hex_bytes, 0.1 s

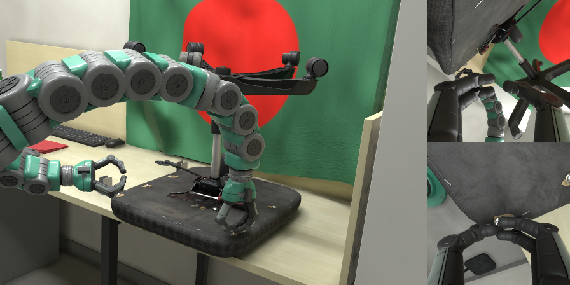R 94 516 1105, 0 100 1, 84 -1 54, 0, tips 0 -10 127, 12 7 129, -12 3 128. L -223 439 1271, 98 -1 22, -16 -70 70, 11, tips 0 15 130, 12 -13 131, -12 -14 131. Camera 591, 2 25 97, 100 -7 0

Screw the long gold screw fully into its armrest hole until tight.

7FA7F3800818805AAEFFF800800800800800800800800800800800800800800800E9E800800800800800800800800800
